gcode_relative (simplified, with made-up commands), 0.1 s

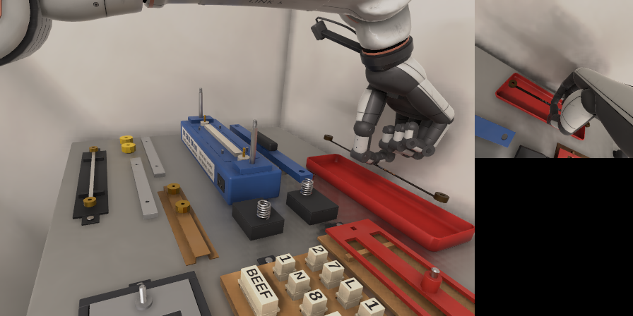R 789 -241 63, -8 9 -99, 93 -36 -11, 0, tips 24 56 154, 27 73 156, 9 62 99, -14 58 88, -30 56 80. Base. Camera 270 -430 266, 64 67 -38, 73 -68 5

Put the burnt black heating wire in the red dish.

G91 G1 X0.1 Y0.3 Z-6.2 A1.0 B0.5 C-1.0 S0.5
